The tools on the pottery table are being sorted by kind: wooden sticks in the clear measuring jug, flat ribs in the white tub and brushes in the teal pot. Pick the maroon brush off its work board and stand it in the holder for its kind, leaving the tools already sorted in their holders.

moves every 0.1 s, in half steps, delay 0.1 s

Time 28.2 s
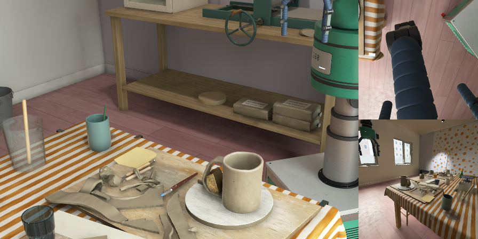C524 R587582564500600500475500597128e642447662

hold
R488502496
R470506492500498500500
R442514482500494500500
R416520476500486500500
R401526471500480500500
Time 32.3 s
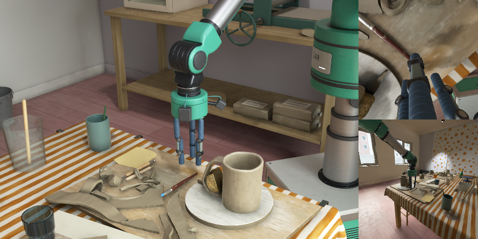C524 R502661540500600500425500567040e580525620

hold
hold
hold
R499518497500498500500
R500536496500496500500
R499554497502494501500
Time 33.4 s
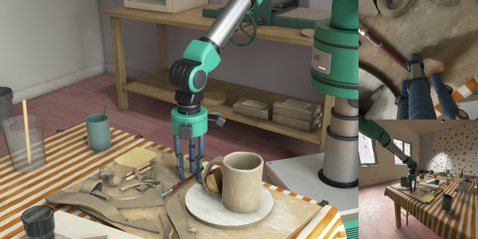C524 R502674540500600500423500564040e579535618

hold
R500502500500500500490
R500502500500500500490
R500502500500500500490
hold
R500502500500500500464
hold
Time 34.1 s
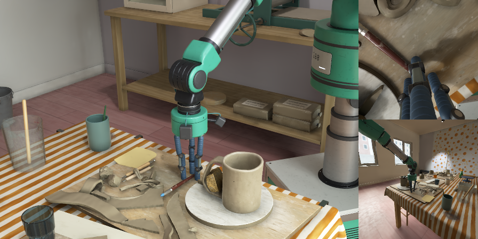C524 R502674540500600500423500564027e579535618

hold
hold
hold
hold
R498478504
R492456507
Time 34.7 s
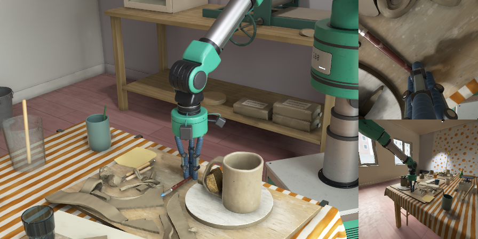C524 R502673540500600500423500564012e579534618

R478424518504494504500
R463414529511486505500
R455416536518478509500
R455430538523474512500
R457446532524470514500
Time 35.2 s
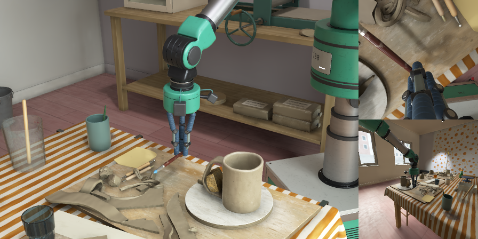C524 R493654547494599509416490553012e579524621

R460450531526470515500
R459454533526470515500
R457456532526470515500
R456456534524468514500
R455456536524468514500
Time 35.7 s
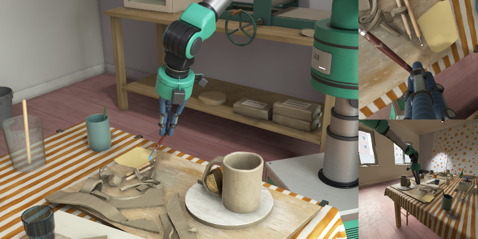C524 R482643555477594525408471525012e581521620

R455458536524470514500
R454458535525470517500
R454460535525470517500
R454460535526468515500
R452462534524468514500
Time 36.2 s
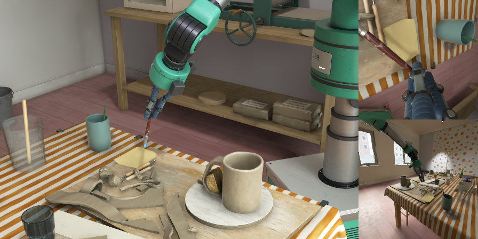C524 R471632564458584535410458492012e583516621

R454464535524470514500
R453464537523470516500
R451462536523470516500
R453466537524470514500
R452464534524470514500
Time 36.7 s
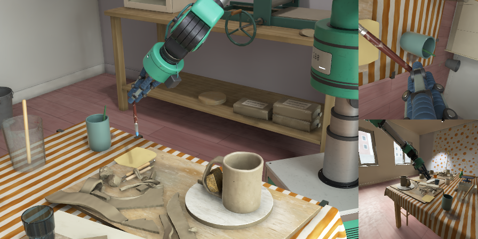C524 R458623573439570537422452460012e583511625

R452466534524470514500
R451466536523470516500
R453470537523470516500
R453468537524468514500
R451470536524468514500
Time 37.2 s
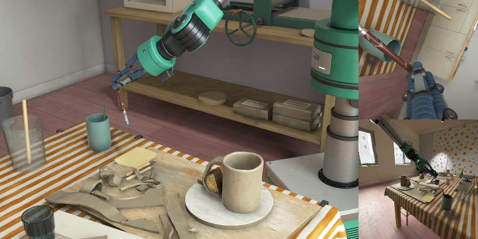C524 R446615582422554531442455432012e583505632

R451470536522470513500
R451472536522470515500
R453474537522470515500
R450474538522470515500
R450476538522470513500
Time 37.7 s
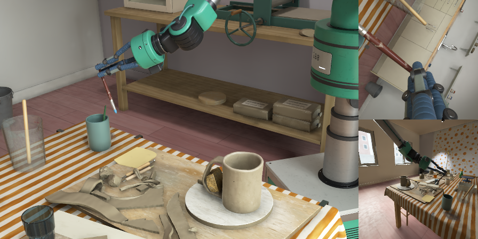C524 R433608591409539517468466412012e581502641

R447478541524470514500
R443478543524470514500
R434484552520472514500
R428494560515476510500
R439508555510486507500
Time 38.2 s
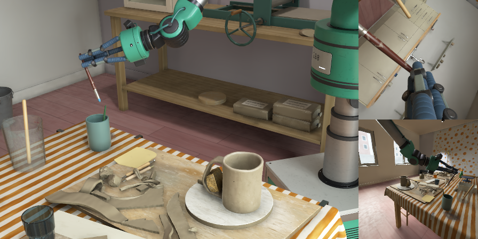C524 R418604603404527501494482402012e574504654

R461518539
R482514518
hold
hold
hold
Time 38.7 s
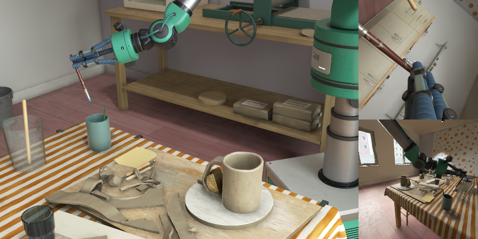C524 R412607609403525499497483401012e571507657

hold
R500500500
R496506503
R492520507
R495544506501500498500
